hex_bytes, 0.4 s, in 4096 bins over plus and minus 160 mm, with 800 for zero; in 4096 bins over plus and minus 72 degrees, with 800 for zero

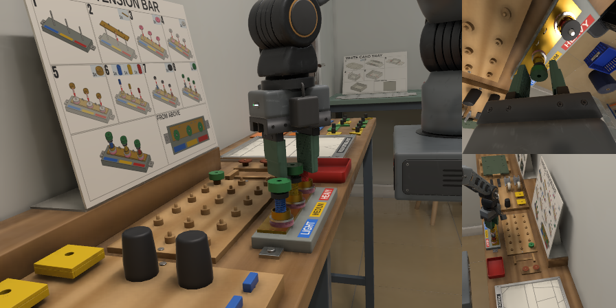R 74 132 566, 1 100 0, 92 -1 38, 36. Camera 202, -1 19 98, 100 8 0

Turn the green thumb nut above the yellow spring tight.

7FD8007F88008083019D8
